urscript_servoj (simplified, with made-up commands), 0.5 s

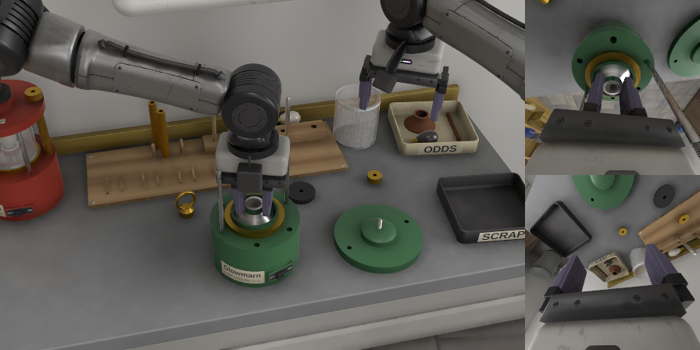R joints -21 23 -16 124 15 -96 54, 241 -240 190, 0 0 -100, 48 88 0, 94. L joints 35 15 -112 102 28 -76 -92, 163 1 107, 0 0 -100, -33 -95 0, 27. Torso joints 644. Base. Camera -558 140 786, 74 -16 -65, -21 -98 0
right: servoj([-0.3713, 0.3996, -0.2760, 2.1593, 0.2541, -1.6745, 0.9417])
right: rq_move(0)
left: servoj([0.6065, 0.2552, -1.9594, 1.7768, 0.4811, -1.3317, -1.6026])
left: rq_move(181)
set_torso([0.644])
set_base([0.000, 0.000, 0.0000])

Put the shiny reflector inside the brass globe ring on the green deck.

left: servoj([0.6021, 0.2530, -1.9612, 1.7629, 0.4781, -1.3208, -1.6054])
left: rq_move(140)
set_base([0.000, 0.000, -0.0003])
